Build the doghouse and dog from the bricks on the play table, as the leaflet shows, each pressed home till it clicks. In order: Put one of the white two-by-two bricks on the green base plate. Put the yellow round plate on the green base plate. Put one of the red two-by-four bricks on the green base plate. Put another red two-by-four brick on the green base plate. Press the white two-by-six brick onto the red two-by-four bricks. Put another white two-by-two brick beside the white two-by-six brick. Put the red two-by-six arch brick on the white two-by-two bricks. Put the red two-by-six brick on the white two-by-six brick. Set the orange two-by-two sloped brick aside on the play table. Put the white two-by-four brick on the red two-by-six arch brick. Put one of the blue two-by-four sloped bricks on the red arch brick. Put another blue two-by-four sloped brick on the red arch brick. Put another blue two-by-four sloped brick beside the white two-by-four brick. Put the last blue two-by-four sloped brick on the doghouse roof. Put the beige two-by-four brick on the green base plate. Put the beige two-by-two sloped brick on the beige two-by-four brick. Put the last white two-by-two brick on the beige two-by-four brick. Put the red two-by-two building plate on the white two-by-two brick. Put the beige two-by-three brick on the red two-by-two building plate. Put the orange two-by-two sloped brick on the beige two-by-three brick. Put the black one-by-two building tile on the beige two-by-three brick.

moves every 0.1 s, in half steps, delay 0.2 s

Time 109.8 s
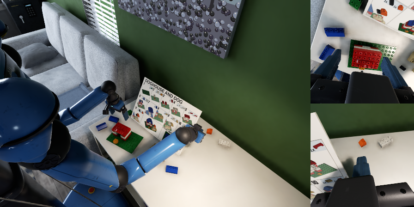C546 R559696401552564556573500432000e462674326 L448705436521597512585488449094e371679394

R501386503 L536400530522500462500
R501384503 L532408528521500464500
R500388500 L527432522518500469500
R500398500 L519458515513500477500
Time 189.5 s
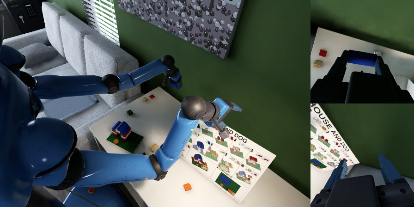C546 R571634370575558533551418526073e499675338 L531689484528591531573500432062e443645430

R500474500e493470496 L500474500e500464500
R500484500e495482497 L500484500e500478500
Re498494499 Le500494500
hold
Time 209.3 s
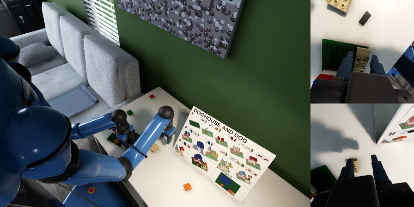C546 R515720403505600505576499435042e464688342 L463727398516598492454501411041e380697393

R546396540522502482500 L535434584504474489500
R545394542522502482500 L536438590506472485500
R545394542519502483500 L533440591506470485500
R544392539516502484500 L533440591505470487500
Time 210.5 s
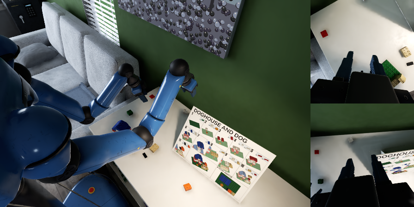C546 R544652428534586537574500432042e488656367 L485687454536592516514511402041e412682417

R538398533496500502500 L531440587496474500500
R533412531491502508500 L524444578495476501500
R527426525486502513500 L522450570494478503500
R523444520485500514500 L524452571493478505500
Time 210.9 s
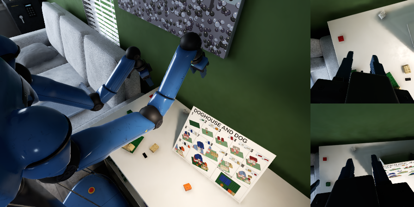C546 R553629436533588535573500432042e496631375 L492673474533592520534508406041e422668430

R521468516489500512500 L526446579491474504500
R515490511493500508500 L527448582493474500500
L527456578498476496500
R502500501 L523472564500480496500
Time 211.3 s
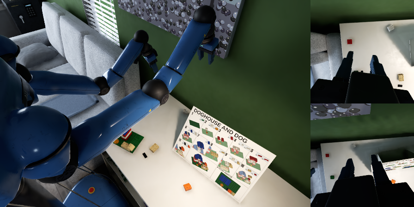C546 R558619441523594525573501432042e499608377 L499661494525595519553503415041e430648441

L515496546500486496500
L510510527500492496500
hold
L502500501
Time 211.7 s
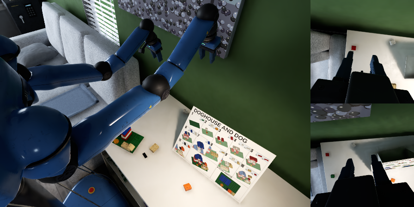C546 R558619441523594526573501432042e499607376 L502659504525594521562501422041e432638446

hold
hold
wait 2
R498502499 L498504499
R498510499e500510500 L498510499e499514497
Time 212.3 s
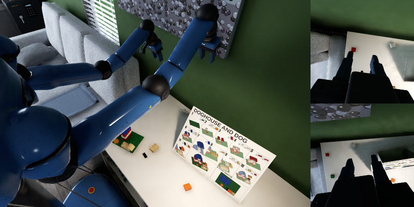C546 R558619441523594526573501432042e499607376 L503659505526594521563500422041e432638446

R500520500e500518500 L500520500e501522498
R500528500e500526500 L500528500e501530498
R500534500e500534500 L500534500e501536498
R500542500e500542500 L500542500e501542498
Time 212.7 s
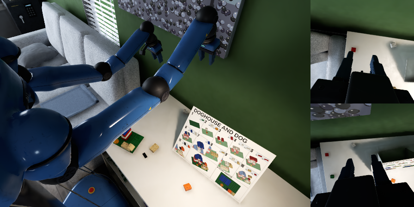C546 R558624441523594526573501432042e499612376 L503664505526594521563500422041e432643446

R500548500e500548500 L500548500e499548497
R498554499e500554500 L500554500e499552497
R498550499e500552500 L500550500e499550497
R500544500e500544500 L498542499e501546498
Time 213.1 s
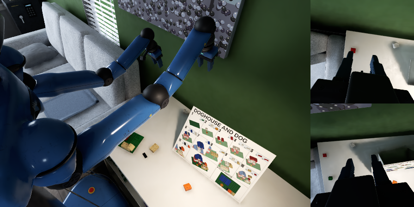C546 R558635441523594526573501432042e499623377 L503675505526594522562500422041e432653446

R500544500e500542500 L498542499e501546498
R499542497e500544500 L500544500e501544498
R499542497e500544500 L501542498e501544498
R500542500e500542500 L501542498e501544498
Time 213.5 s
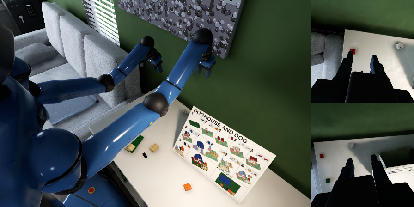C546 R558644441523594526573501432042e499633376 L503684505526594521562500422041e432663446

R500542500e500542500 L500542500e500546500
R498542499e500544500 L498542499e498546499
R498544499e500544500 L498542499e498546499
R498544499e500544500 L500544500e500544500
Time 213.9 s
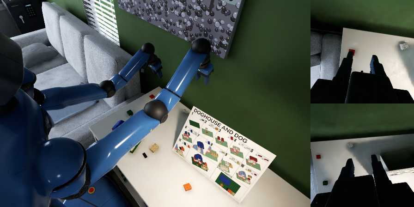C546 R558654441523594526573501432042e499643376 L503693505526594521562500422041e432673446

R500542500e500542500 L500544500e500544500
R500546500e500544500 L500544500e498546499
R500544500e500544500 L500544500e498546499
R498544499e500544500 L498544499e498546499
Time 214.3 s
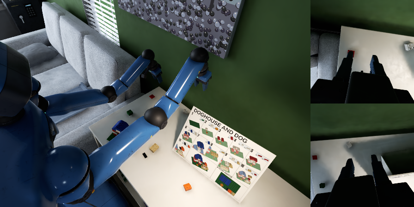C546 R558664441523594526573501432042e499653376 L503704505526594521562500422041e432683446

R498540499e500542500 L498540499e500544500
R498540499e500542500 L500540500e500542500
R500542500e500542500 L500542500e501544498
R500544500e500542500 L500544500e501546498
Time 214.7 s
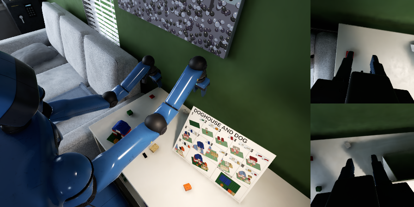C546 R558675441523594526573501432042e499663377 L503715505526594521562500422041e432693446

R501544498e500544500 L500544500e499546497
R499542497e500542500 L500542500e500544500
R498536499e500536500 L498534499e500542500
R500526500e499528502 L498526499e502534501
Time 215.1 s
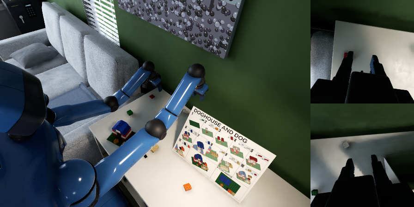C546 R558683441523594526573501432042e499672376 L503723505526594521562500422041e432703446

R500518500 L500518500e500522500
R498510499 L500510500
hold
hold
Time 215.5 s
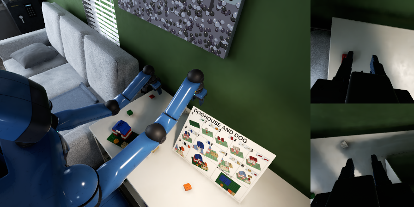C546 R558689441523594526573501432042e499677376 L503729505526594521562500422041e432708446

R500500500
hold
hold
R495512518503494499506
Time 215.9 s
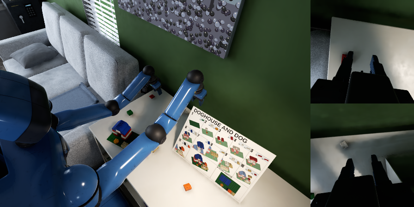C546 R558689441523594526573501432042e499677377 L503729505526594521562500422041e432708446

R488526537506486497500
R483542557510480494500
R479552573511474493500
R477562577512472491500
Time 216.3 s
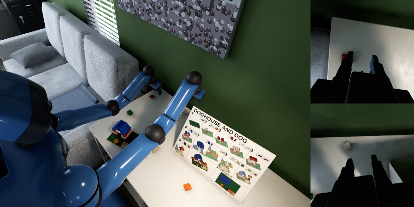C546 R556695448522592532579502439048e497681378 L503729505526594521562500422041e432708446

R479572573514474492500
R482582564514478492500
R486588549511482493500
R489590535507486495500
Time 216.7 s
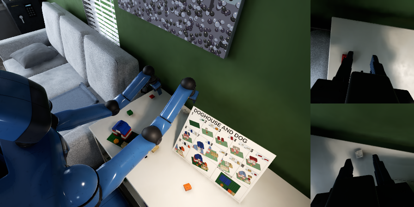C546 R551713466520587545590501457048e493689380 L503729505526594521562500422041e432708446

R493586524505492496500
R497568510
R499546502
R500522500
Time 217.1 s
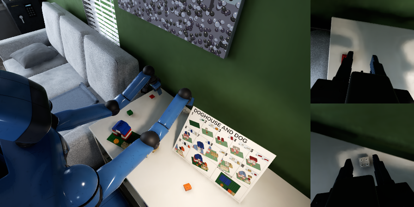C546 R550730470520585549592500462048e491698380 L503729505526594521562500422041e432708446

hold
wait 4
R501498498
hold
hold
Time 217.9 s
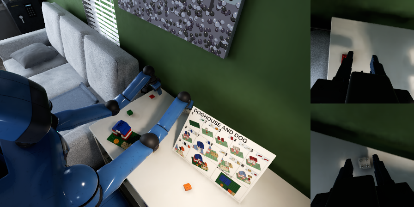C546 R550732470520585549592500462048e490699380 L503729505526594521562500422041e432708446

hold
R500520500500498500500
R501540503
R501542503
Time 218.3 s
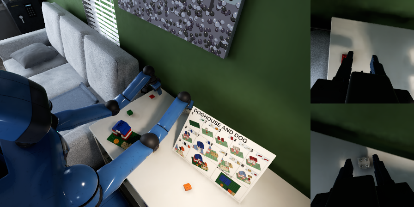C546 R550735470520585549593500463048e490700379 L503729505526594521562500422041e432708446

R500534500500500500460
R500522500500500500460
R500510500500500500460
hold
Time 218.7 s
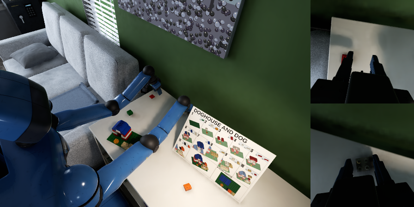C546 R551741470520585549593500463046e490702379 L503729505526594521562500422041e432708446

R498500499500500500461
hold
hold
hold
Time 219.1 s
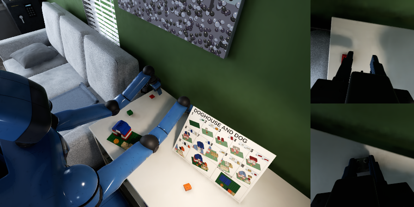C546 R550741470520585549593500463030e490702379 L503729505526594521562500422041e432708446

hold
R501478498
R501454498
R501428494500502500500
R502410488499504502500
R506402478496508502500
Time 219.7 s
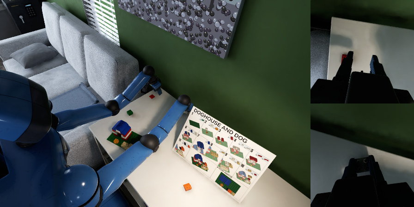C546 R551735470520585549593500462030e491699379 L503729505526594521562500422041e432708446

R507402467493512505500
R510406458492514507500
R514408448492518507500
R517416438489522507500
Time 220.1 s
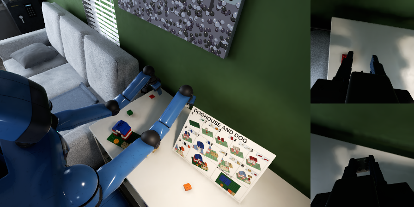C546 R552711463521588544589501454030e493690380 L503729505526594521562500422041e432708446

R518422432488524509500
R518432432489524507500
R517444438488522505500
R514468451491518504500
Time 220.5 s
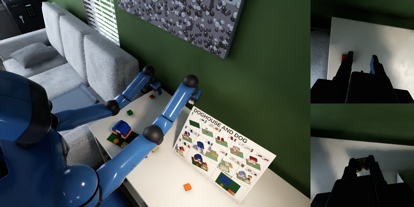C546 R556693449523592533579502439030e497680378 L503729505526594521562500422041e432708446

R508490466494512503500
R505500482
R501500494498502499500
hold
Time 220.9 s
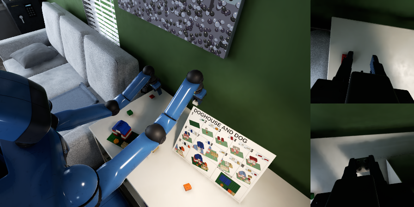C546 R558689441523594526573501432030e499677376 L503729505526594521562500422041e432708446

hold
hold
R500494500 L500494500
R500484500e500482500 L500486500e501490498
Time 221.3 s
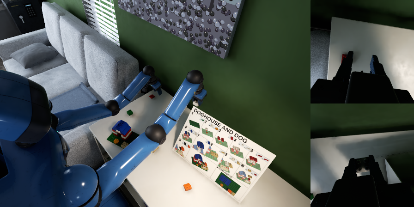C546 R558689440524594525573500432030e499678377 L503729505526594521562500422041e432708446

R500474500e500472500 L500476500e501478498
R498466499e500466500 L499466497e501468498
R498460499e500460500 L499458497e501462498
R500452500e500452500 L500450500e500456500
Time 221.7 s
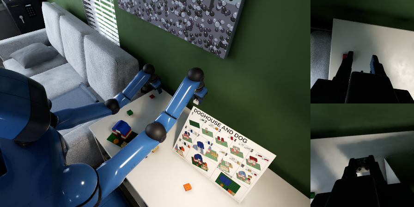C546 R558684441524594525573500432030e499672377 L503724505526594521562500422041e432703446

R500452500e500452500 L500452500e502458501
R498464499e500466500 L498466499e500468500
R498472499e500472500 L500472500e499472497
R500470500e500468500 L500468500e498470499
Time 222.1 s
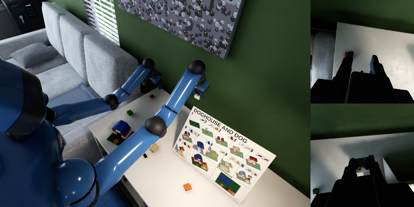C546 R558674441524594525573500432030e499663377 L503714504526594521562500422041e432694446

R500466500e500464500 L500466500e498468499
R498466499e500466500 L498468499e498468499
R498464499e500464500 L498464499e498466499
R500462500e500462500 L500462500e500464500
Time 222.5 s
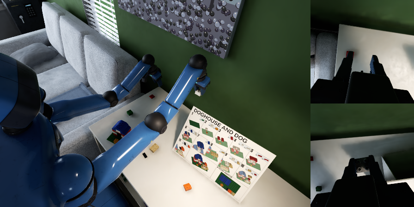C546 R558667441524594525573500432030e499656377 L503707505526594521562500422041e432687446

R500466500e500466500 L500466500e500466500
R501466498e500466500 L500466500e499468497
R500468500e500468500 L500468500e499468497
R498466499e500466500 L500466500e499466497
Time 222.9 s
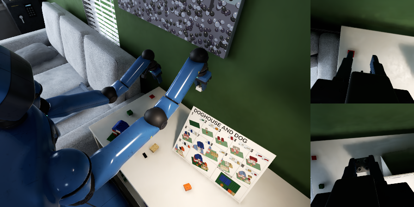C546 R559659441524594525573500432030e499648377 L503698505526594521562500422041e432679446

R498464499e500466500 L498464499e499466497
R498460499e500460500 L498460499e500464500
R500464500e500464500 L500464500e500466500
R500468500e500468500 L500466500e501468498
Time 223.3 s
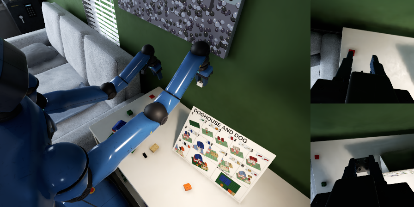C546 R558652441524594525573500432030e499640377 L503692505526594521562500422041e432671446

R500470500e500470500 L500470500e499470497
R498466499e500466500 L500466500e499468497
R498466499e500468500 L498466499e499468497
R498462499e500464500 L498462499e499466497
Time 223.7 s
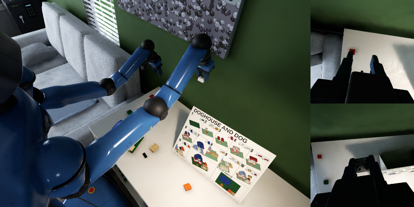C546 R558645441524594525573500432030e498633377 L503684505526594521562500422041e432664446

R501464498e500464500 L500464500e499466497
R501466498e500466500 L500466500e501466498
R500466500e500466500 L500466500e499468497
R498466499e500466500 L500466500e499468497
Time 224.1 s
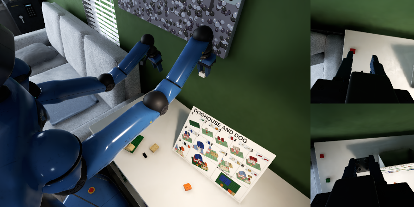C546 R558637441524594525573500432030e499625377 L503677505526594521562500422041e432656446

R498470499e500470500 L500470500e499470497
R498476499e500476500 L498476499e498474496
R500486500e500486500 L499486497e498484496
hold
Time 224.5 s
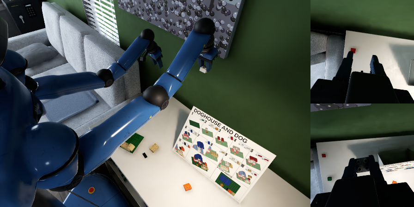C546 R558630441524594525573500432030e499619377 L503670505526594521562500422041e432650446

hold
hold
hold
hold
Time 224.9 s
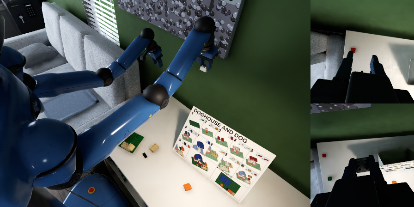C546 R559630441524594525573500432030e499618377 L503670504526594521562500422041e432649446

R490506497509496492500 L497510501501500498506
R481514496517490482500 L496524502
R478520494518488480500 L494530503
R462530490515480481500 L491546504503500499500
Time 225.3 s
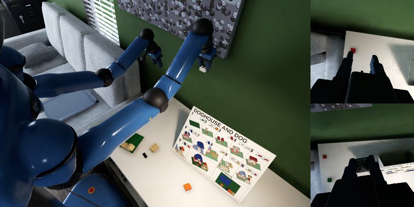C546 R556632440531589534576499435030e498630376 L502673505527594522562500422047e431651446

R437550478511470481500 L487572506504500498500
R420564470506462481500 L484594507502498497500
R413570471506460481500 L482600508502498497500
R413570471505460480500 L482602508502500497500
